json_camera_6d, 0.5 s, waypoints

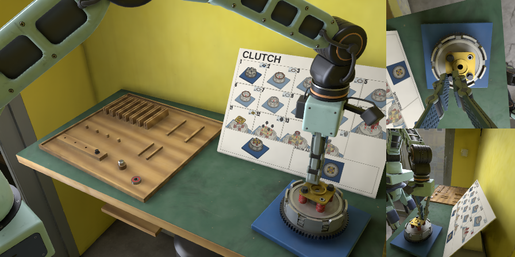R 253 91 715, 6 84 54, -47 50 -73, 9. Base. Camera 610, -6 -84 -54
{"arm": {"position": [0.253, 0.091, 0.715], "rotation": [0.880, 0.213, -0.425, -0.472, 0.500, -0.726], "gripper": 0.009}, "base": [0.000, 0.000, 0.000]}

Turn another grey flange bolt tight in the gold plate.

{"arm": {"position": [0.253, 0.091, 0.715], "rotation": [0.545, 0.428, -0.721, -0.836, 0.335, -0.434], "gripper": 0.006}, "base": [0.000, 0.000, 0.000]}
